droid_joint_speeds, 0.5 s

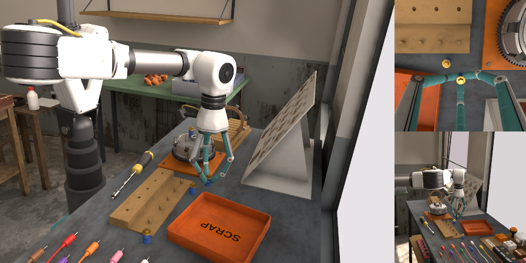R joints 107 39 -103 107 97 -82 2, 594 -141 41, 0 0 -100, 44 90 0, 11, tips 0 -11 199, 11 6 199, -11 7 199. Torso joints 295. Base. Camera 848 -803 482, -37 84 -40, 91 42 4

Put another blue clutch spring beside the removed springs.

[-0.02, 0.00, -0.01, 0.00, -0.02, 0.02, 0.01, 1.00, 0.000, 0.000, 0.000, 0.000, 0.000, 0.000, 0.000, 0.000, 0.000, 0.000, 0.000, 0.000, 0.000]
